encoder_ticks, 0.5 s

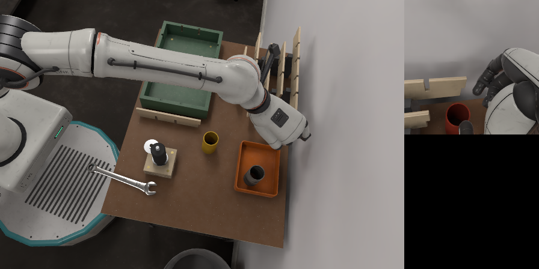R joints -23 44 62 -25 41 48, 842 345 80, 9 39 -92, 95 -31 -4, 32, tips 22 29 159, 22 104 161, 9 62 106, -14 57 94, -30 56 85. Torso joints 390. Camera 701 -68 772, -8 39 -92, 93 36 7
1783,2545,2749,1763,2514,2595,32,22,29,159,22,104,161,9,62,106,-14,57,94,-30,56,85,390

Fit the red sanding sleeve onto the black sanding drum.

1775,2550,2749,1752,2513,2611,32,22,29,159,22,104,161,9,62,106,-14,57,94,-30,56,85,390
